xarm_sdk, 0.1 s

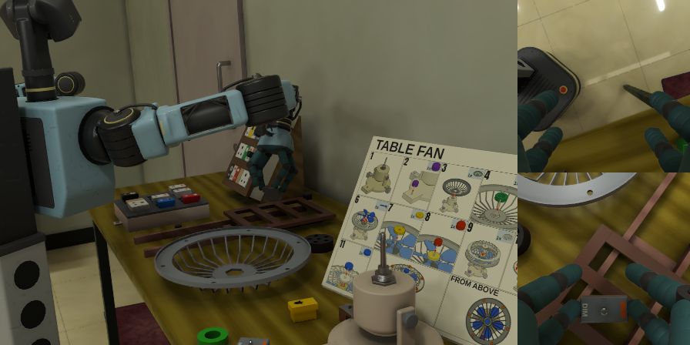R 423 -320 114, -45 -6 -89, -11 99 -1, 36, tips 19 -26 131, 19 26 131, -19 29 131, -19 -29 131. L 292 312 149, -17 20 -97, 77 64 0, 77, tips 19 47 131, 19 -46 131, -19 -47 131, -19 47 131. Base. Camera -727 -1148 481, 78 58 -23, 59 -81 -6
right.set_servo_cartesian([423.0, -319.5, 114.1, -179.2, -27.3, -174.2])
right.set_gripper_position(273)
right.move_thumb(18.6, -25.8, 131.3)
right.move_index(18.6, 26.2, 131.2)
right.move_middle(-18.6, 28.9, 131.4)
right.move_ring(-18.6, -28.5, 131.3)
left.set_servo_cartesian([292.4, 312.1, 149.4, -180.0, -15.1, 129.8])
left.set_gripper_position(586)
left.move_thumb(19.0, 46.8, 130.7)
left.move_index(18.6, -46.5, 131.2)
left.move_middle(-18.6, -46.5, 131.1)
left.move_ring(-18.6, 46.8, 131.4)
base.move(0.0, 0.0, 0.0)

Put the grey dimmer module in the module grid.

right.set_servo_cartesian([407.7, -247.4, 121.7, -179.9, -28.1, -201.9])
right.set_gripper_position(276)
right.move_thumb(18.6, -26.0, 131.3)
right.move_index(18.6, 26.5, 131.3)
right.move_middle(-18.6, 20.9, 130.4)
right.move_ring(-18.6, -20.7, 130.3)
left.set_servo_cartesian([292.7, 311.9, 149.6, -180.0, -15.1, 129.8])
left.move_thumb(19.0, 47.0, 130.6)
left.move_index(18.6, -46.6, 130.8)
left.move_middle(-18.6, -46.8, 131.1)
left.move_ring(-18.6, 46.3, 131.1)
